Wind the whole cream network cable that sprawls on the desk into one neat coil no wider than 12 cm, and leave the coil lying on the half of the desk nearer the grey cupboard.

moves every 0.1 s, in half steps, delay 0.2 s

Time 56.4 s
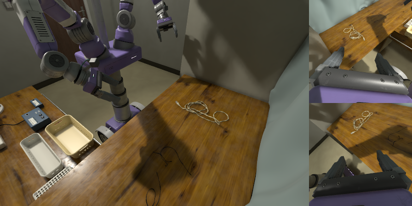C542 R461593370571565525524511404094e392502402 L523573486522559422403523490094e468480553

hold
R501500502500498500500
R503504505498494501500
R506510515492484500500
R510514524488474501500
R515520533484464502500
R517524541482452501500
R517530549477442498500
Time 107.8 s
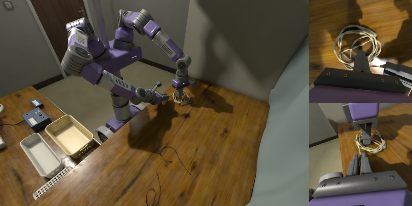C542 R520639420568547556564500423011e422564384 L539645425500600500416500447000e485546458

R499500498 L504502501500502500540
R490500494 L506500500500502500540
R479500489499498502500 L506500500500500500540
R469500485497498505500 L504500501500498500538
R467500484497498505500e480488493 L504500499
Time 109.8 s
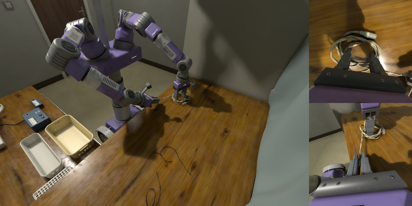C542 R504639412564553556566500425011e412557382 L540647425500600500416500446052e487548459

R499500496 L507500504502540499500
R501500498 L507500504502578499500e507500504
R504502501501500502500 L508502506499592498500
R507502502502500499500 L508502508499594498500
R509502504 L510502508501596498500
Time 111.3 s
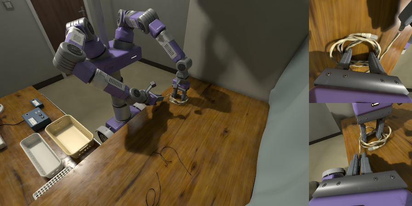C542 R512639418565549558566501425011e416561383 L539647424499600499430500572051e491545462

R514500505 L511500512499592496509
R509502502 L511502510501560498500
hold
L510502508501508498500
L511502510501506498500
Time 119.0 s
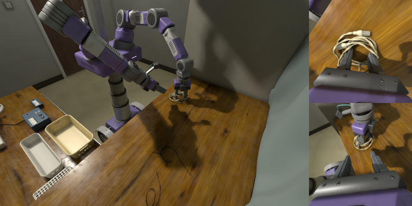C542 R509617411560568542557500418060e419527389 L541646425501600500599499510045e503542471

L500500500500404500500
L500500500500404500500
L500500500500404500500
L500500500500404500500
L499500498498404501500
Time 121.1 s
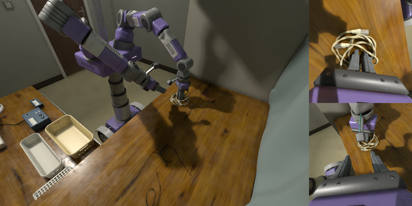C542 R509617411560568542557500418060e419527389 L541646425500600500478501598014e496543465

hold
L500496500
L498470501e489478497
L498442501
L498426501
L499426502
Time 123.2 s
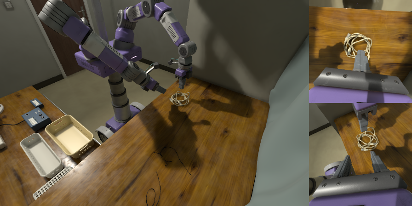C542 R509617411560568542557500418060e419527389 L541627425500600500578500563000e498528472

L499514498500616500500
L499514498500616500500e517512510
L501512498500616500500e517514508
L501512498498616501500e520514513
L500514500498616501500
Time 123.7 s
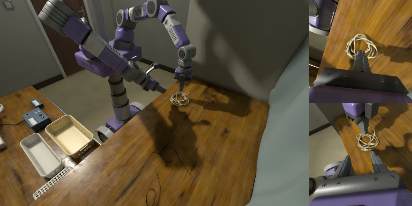C542 R509617411560568542557500418060e419527389 L541630424500600500592500460000e503531475

L500514500500616500500
L499512498500618500500
R502502499502500499460 L501512498500618500500
R513516503503504495460 L502512499500616500500
R525532508506506490460 L500516500500608500500
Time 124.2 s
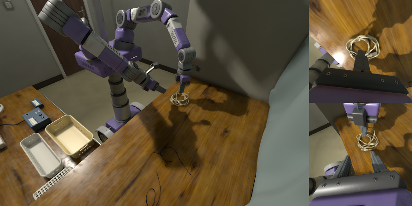C542 R509617411560568542557500418060e419527389 L541633424500600500506500400000e509535479

R529540509508508490500 L500532500500568500500
R531538507507508488500 L500548500500524500500
R529538509507508488460 L499548498
R529538509507508488470 L502538499
R529538509505506488500 L500524500
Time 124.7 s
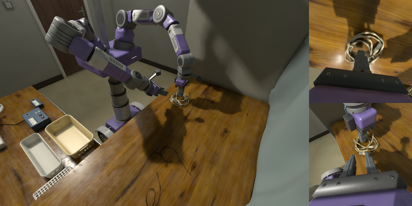C542 R516626413568560542552500415023e419541385 L541642424500600500446500416000e512543481

R527536508505506488500 L500514500500500500540
R522530507506506490500 L500506500500500500540
R516522504505506495500 L499504502500500500540
R509510502 L499500502500500500540
R502504501 L498500501500500500530
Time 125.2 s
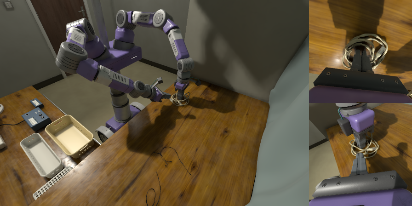C542 R523635415576551541547500412000e418561383 L541647424500600500446500416013e512547480

hold
hold
hold
hold
hold
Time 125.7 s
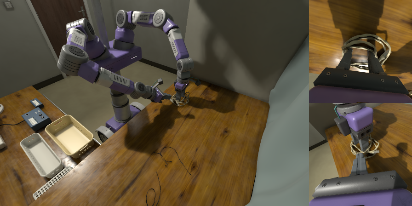C542 R524636416576550540546500411000e418563383 L541647424500600500446500416048e512547480

hold
hold
hold
R512510507
R524518514
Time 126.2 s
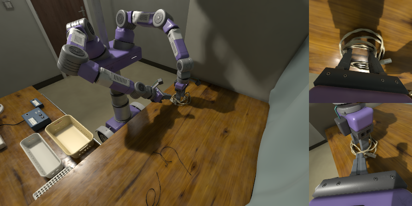C542 R524636416576550540547500411000e418563383 L541647424500600500446500416049e512547480

R525522516
R517522510
R508518506
R502514501499500498500
hold
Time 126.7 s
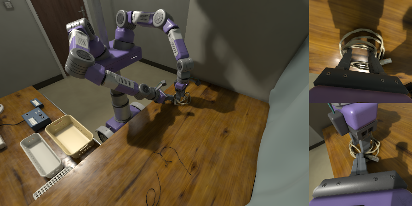C542 R528641419576550540547500412000e423568385 L541647424500600500446500416049e512547480

R501510502
hold
hold
L500500500500460500500
L500502500500422500500
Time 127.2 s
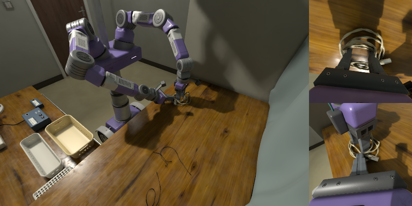C542 R528641418577549540547500412000e423569385 L541647424500600500446500416049e512547480

L502502499500408500500
L501500498500408500500
L502500499500408500500
L502502499500406500500
L502502499500406500500
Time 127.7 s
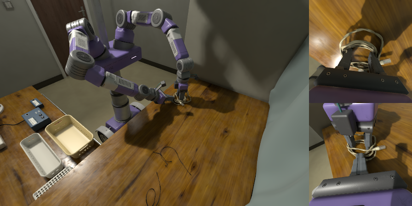C542 R528641418577549540547500412000e423570385 L541647424500600500515500401049e510546477

L502502499500408500500
L502502499500406500500
L504502501500406500500e481494482
L505502503502406499500
L502502499502412499500
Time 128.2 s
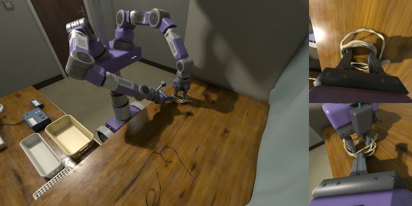C542 R528642418577549540547500411000e423570385 L540647424500600500585500448049e507544474

L502502499500446500500
L500504500500480500500
hold
hold
R497496497
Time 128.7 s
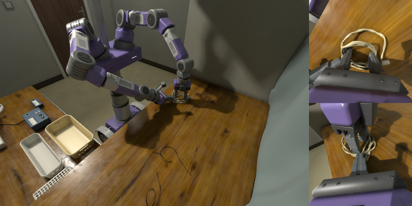C542 R528643419577550540547500412000e423570386 L541646424500600500600500496049e503543471

R478474487
R456450474499500502530 L500502500500502500509
R448438466494496510500
R451440463490494519500 L500502500500502500517
R455440460488492524500
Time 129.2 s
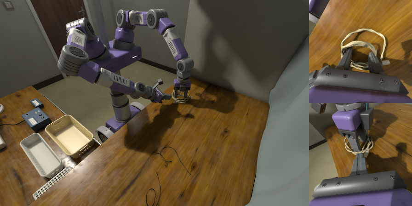C542 R522635415576551540547499412000e418564383 L541646424500600500600500496049e503543471

R457442462488494524500 L501502502500500500518
R473462476492496517500
R492488492
L500504500
hold
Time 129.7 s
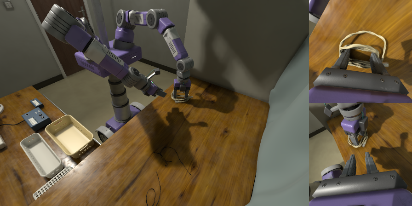C542 R512622407564567538551500414030e420532387 L541646424500600500600500496062e503543471

hold
hold
hold
hold
hold
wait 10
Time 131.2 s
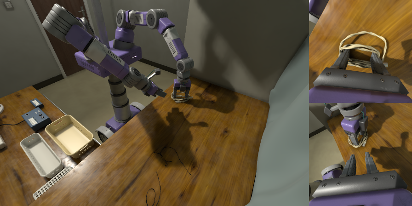C542 R512623407564567538551500414030e420532387 L541646424500600500600500496063e503543471

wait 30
L498504501501500502515
hold
hold
hold
hold
hold
hold
hold
hold
hold
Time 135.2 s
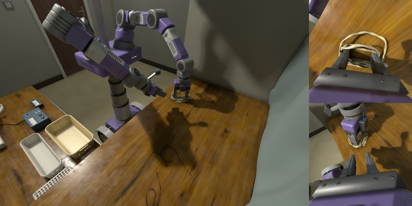C542 R512623407564567538551500414030e420532387 L541646424500600500600500496063e503543471

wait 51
L498504501500500500490
L498504501500500500490
L499504502501500502490
hold
L500500500500500500490
L499500498500500500490
L500500500500500500490
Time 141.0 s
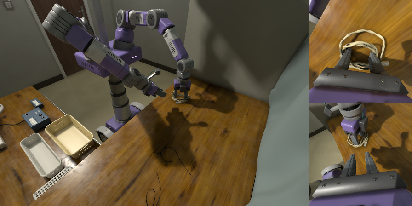C542 R512623406564567538551500414030e420532387 L541647424500600500600500496053e504544471

hold
hold
L501500498500500500467
hold
L500500500
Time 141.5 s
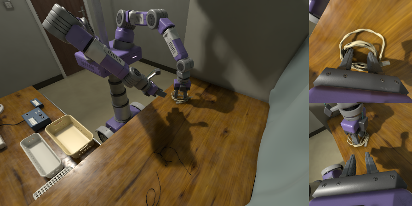C542 R512623407564567538551500414030e420532387 L541647424500600500600500496043e503543471

hold
hold
hold
hold
L500492500
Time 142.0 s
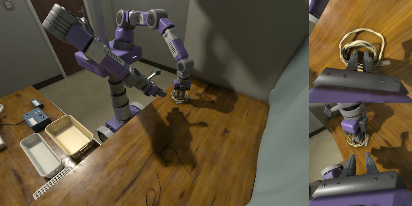C542 R512623407564567538551500414030e420532387 L541647424500600500600500496012e503544471

L498464501
L498438501
L498426501
L499426502
L499428502
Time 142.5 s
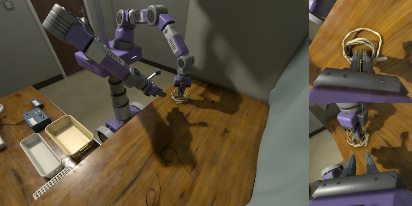C542 R512623406564567538551500414030e420532387 L541640424500600500600500496010e503538472

L499438502
L498464501
L500490500
hold
hold
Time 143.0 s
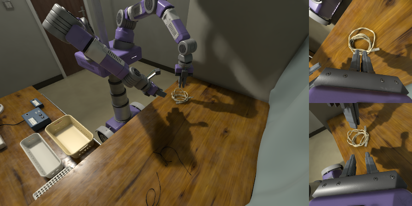C542 R512623407564567538551500414030e420532387 L540623424500600500600500496010e501526475

L500506500500454500490
L500510500500408500500
L500512500500392500500
L500512500500390500500
L500512500500388500500
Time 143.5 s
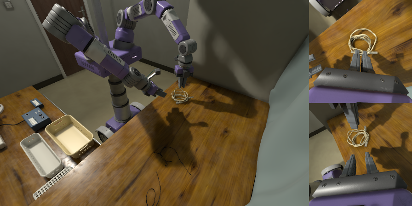C542 R512623407564567538551500414030e420532387 L540624424500600500596500529010e499527474

L500512500500390500500
L500512500500390500500
L500510500500390500500
L501512502502390499500
L500512500502390499500
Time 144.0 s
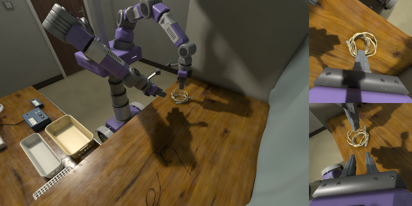C542 R512623407564567538551500414030e420532387 L540627424500600500524500597000e495529469

L500512500500388500500
L500510500500388500500e479516483
L501510502500390500500e478518481
L500512500499390498500
L502512499499390498500
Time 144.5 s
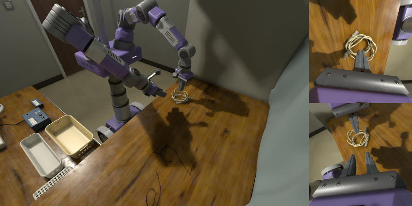C542 R512623406564567538551500414030e420532387 L541630425499600500428499570000e490533464

L502512499500390500500
L500512500500390500500
R502502499499502498500 L500514500500396500500
R509514504501510496500 L500532500500434500500
R518528508502518493500 L500550500
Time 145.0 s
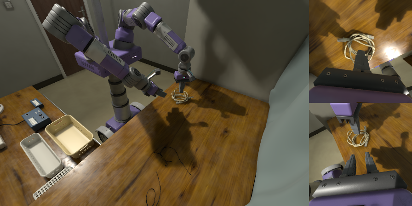C542 R512623406564567538551500414030e420532387 L541633425500600500403500474000e486539460

R525534508504522493500 L500552500
R526534506504524493500 L500544500
R522532507502524491500 L501530502500500500500
R522532507502522491500 L500516500500500500540
R522530507502522491500 L499508498500500500540
